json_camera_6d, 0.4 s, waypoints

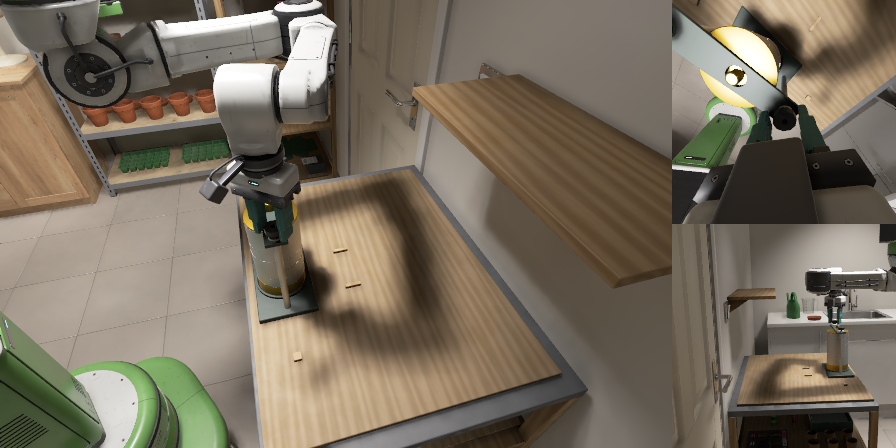R -105 6 602, 2 74 68, 91 27 -31, 40. Base. Camera 658, -2 -74 -67
{"arm": {"position": [-0.105, 0.006, 0.602], "rotation": [0.411, -0.620, 0.668, 0.912, 0.267, -0.312], "gripper": 0.040}, "base": [0.000, 0.000, 0.000]}

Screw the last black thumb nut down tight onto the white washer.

{"arm": {"position": [-0.105, 0.005, 0.602], "rotation": [0.414, -0.620, 0.667, 0.910, 0.269, -0.315], "gripper": 0.001}, "base": [0.000, 0.000, 0.001]}
